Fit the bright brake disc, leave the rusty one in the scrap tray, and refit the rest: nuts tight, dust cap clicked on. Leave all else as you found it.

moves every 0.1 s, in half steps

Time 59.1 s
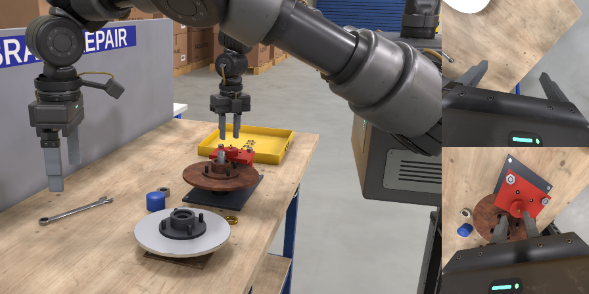C519 R509602574500600500592500539033e550512611 L437574423500600500507500400110e492496393

R596510549500534500500
R576538539501530498500
R551560525501522498500
R523560513501512498500
R507544504
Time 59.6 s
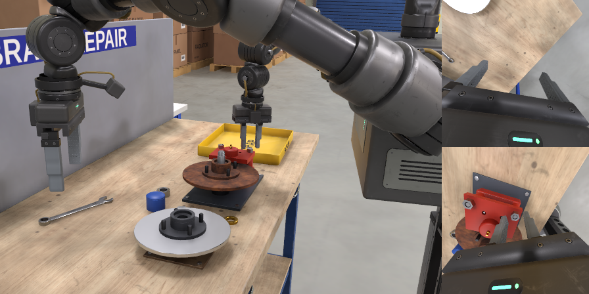C519 R523613582500600500598500520033e564521621 L437574423500600500508500400110e492496393

R500522500
hold
hold
hold
hold
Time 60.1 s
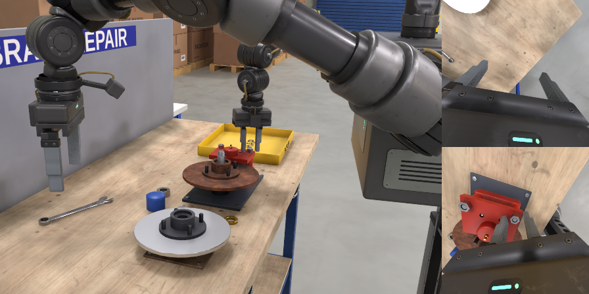C519 R523614582500600500598500520033e563522621 L437574423500600500507500400110e492496393

R500500500500500500467
hold
hold
hold
hold
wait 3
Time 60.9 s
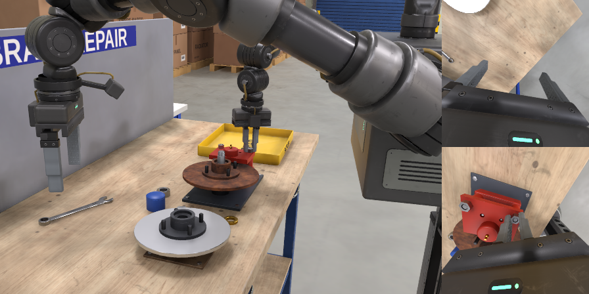C519 R523615582500600500598500520016e563522621 L437574423500600500508500400110e492496393

R502500501500456500500e499492498
R502500501500410500500
R502500501500386500500
R502500501500384500500e499494498
R502500501500386500500
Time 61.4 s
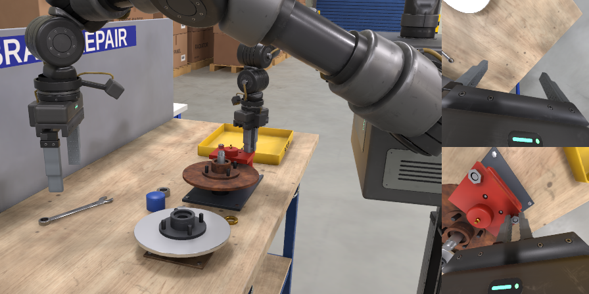C519 R523614582500600500562500579016e563521621 L437574423500600500508500400110e491496393

R502500501500386500500
R502500501500386500500
R502500501500384500500e500498500
R502500501500386500500
R502500501500384500500e499494498
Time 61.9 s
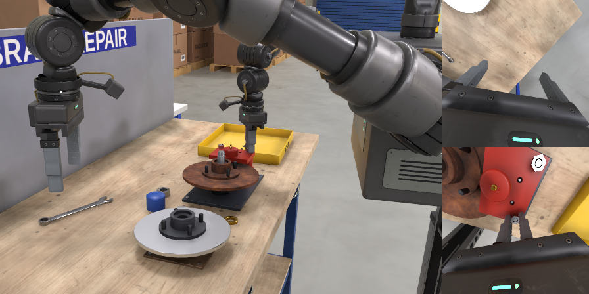C519 R523614582500600500466500594016e563521621 L437574423500600500508500400110e492496393

R502502501500384500500
R502502501500384500500
R502502501500384500500e500496500
R502502501500386500500
R502502501500386500500
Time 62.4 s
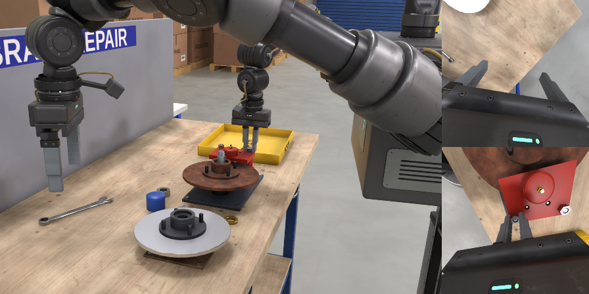C519 R523614582500600500404500530016e563520620 L437574423500600500507500400110e491496393

R502502501500386500500
R502502501500384500500e499496498
R502502501500392500510
R502502501500430500509
hold
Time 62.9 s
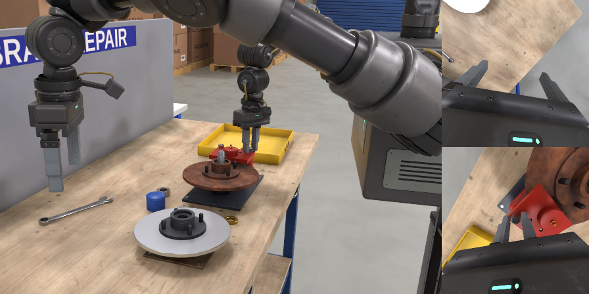C519 R523615582500600500424500435025e563519620 L437574423500600500507500400110e491496393

R500500500500496500500
hold
hold
R500500500500544500500
R500500500500590500500e500500500
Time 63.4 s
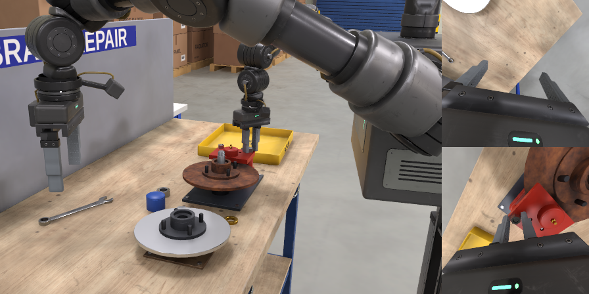C519 R523615582500600500413500450025e563520620 L437574423500600500507500400110e492496393

R500500500500612500500
R498498499500612500500
R500500500500612500500e503500503
R500500500500614500500
R500500500500614500500
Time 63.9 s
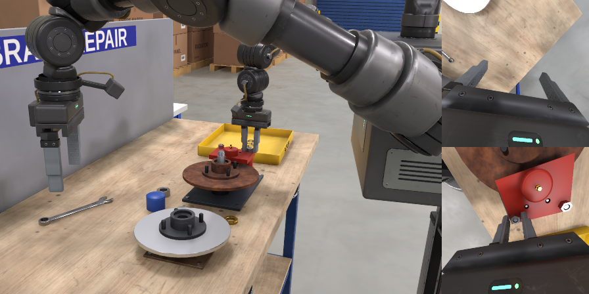C519 R523615582500600500411500546025e563520620 L437574423500600500507500400110e491496393

R500500500500614500500e500502500
R500500500500612500500
R500498500500612500500
R500498500500612500500
R501500498500612500500e500498500
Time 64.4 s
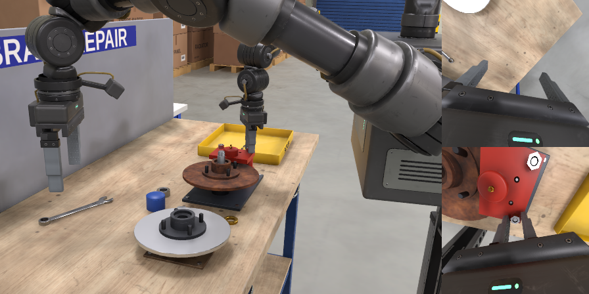C519 R523614582500600499491501600025e563521621 L437574423500600500508500400110e491496393

R501500498500612500500
R500500500500612500500
R500500500501614498500
R502500501501614498500e498500499
R500500500500612500500
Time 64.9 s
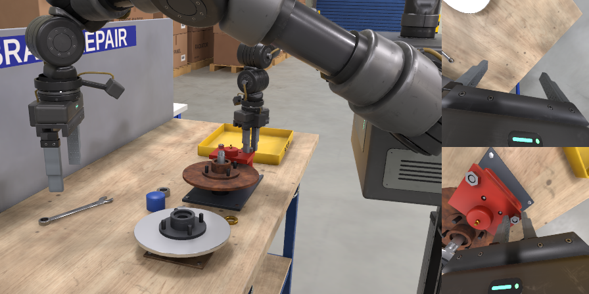C519 R523615582500600500579500561025e563522621 L437574423500600500508500400110e491496393

R500500500502612501500
R500500500500612500500e500502500
R500498500500612500500
R500500500500614500500
R501500498500614500500e498502499
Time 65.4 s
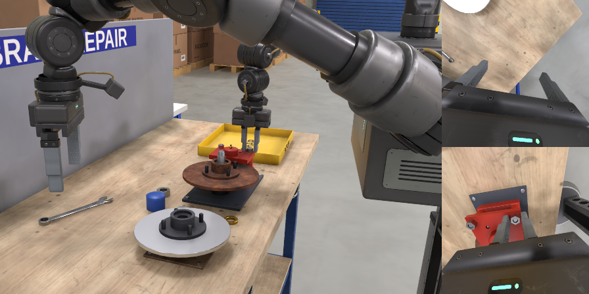C519 R523615582500600500594500466025e563523621 L437574423500600500508500400110e491496393

R501500498500614500500
R500500500500612500500e500498500
R502500501500614500500
R500498500500608500500
R500498500498582499500
